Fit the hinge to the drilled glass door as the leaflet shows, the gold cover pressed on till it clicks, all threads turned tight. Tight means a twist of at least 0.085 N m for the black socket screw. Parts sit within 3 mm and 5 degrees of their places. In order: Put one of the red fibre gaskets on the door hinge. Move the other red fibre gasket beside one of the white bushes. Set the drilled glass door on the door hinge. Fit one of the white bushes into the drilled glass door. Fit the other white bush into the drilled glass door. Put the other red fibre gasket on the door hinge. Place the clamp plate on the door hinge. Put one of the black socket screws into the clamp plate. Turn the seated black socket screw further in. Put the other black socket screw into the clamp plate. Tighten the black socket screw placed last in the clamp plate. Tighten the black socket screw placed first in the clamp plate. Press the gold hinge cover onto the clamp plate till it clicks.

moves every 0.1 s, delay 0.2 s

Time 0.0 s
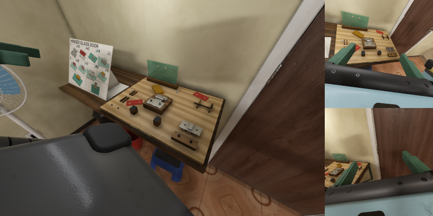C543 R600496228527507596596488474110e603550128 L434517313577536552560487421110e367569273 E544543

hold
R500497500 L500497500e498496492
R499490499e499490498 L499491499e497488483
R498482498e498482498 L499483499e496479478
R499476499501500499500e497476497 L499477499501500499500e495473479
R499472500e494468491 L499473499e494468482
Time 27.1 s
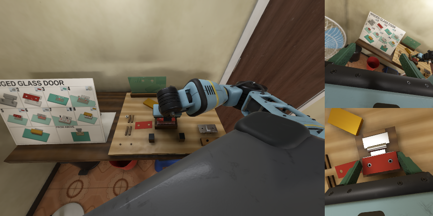C548 R507608336500591542600500501089e582567329 L397519205476537590594487531110e429562117 E473548

R500504499
R500504500
R500504500
R500505500
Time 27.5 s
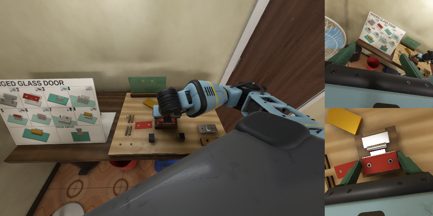C548 R507609336500591542600500501089e582568329 L397519205476537590594487531110e429562117 E473548

R500500500
hold
hold
hold
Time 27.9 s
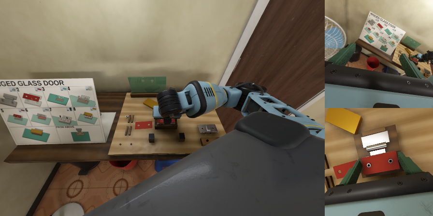C548 R506610336500591542600500501089e582568328 L397519205476537590594487531110e429562117 E473548

hold
hold
R500498500
R500496500
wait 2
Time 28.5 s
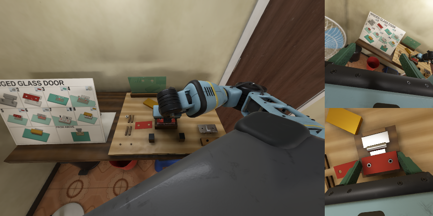C548 R507609336500591542600500501089e582568329 L397519205476537590594487531110e429562117 E473548

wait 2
R499502500
R499503500
R500504500
R500505500
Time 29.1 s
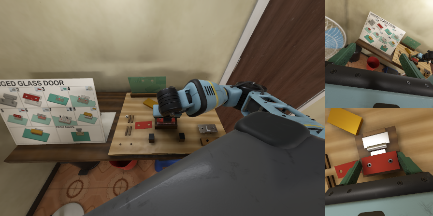C548 R506609336500591542600500501089e582568329 L397519205476537590594487531110e429562117 E473548

R500506500
R500505500
hold
hold
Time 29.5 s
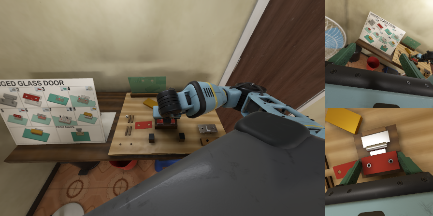C548 R506611336500591542600500501089e582569328 L397519205476537590594487531110e429562117 E473548

R500500501499500500512
hold
hold
hold
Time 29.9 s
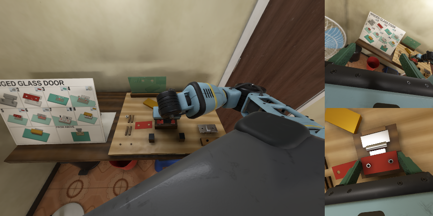C548 R506611336500591542600500501095e582569328 L397519205476537590594487531110e429562117 E473548

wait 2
R499490500500499500500
R497481500500496500460
R491481500501488500460
R486487499501480500463
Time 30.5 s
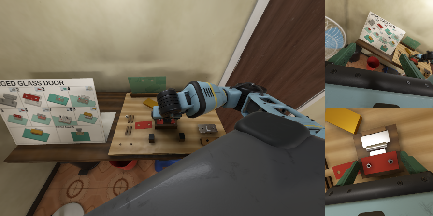C548 R506610336500591541600500501101e582568328 L397519205476537590594487531110e429562117 E473548

R483493499501475501500
R482498499500474501500
R482500498500474501500
R482499498501474501500e504494501
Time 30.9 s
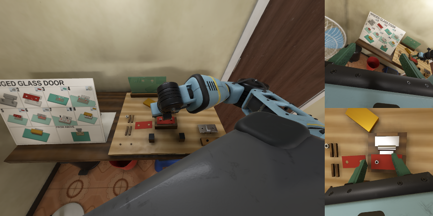C548 R501604336488591541596500527061e582565329 L397519205476537590594487531110e429562117 E473548

R482499498501474501500e503494501
R482499497501474501500e502496500
R482499497501474501500
R483500497500474501500
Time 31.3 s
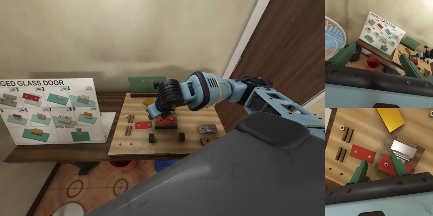C548 R493603335473590533578501562057e584563330 L397518205476537590594487531110e429562117 E473548

R483500497500474501500
R483499497501475501500
R483500497501474501500
R484501496500474501500
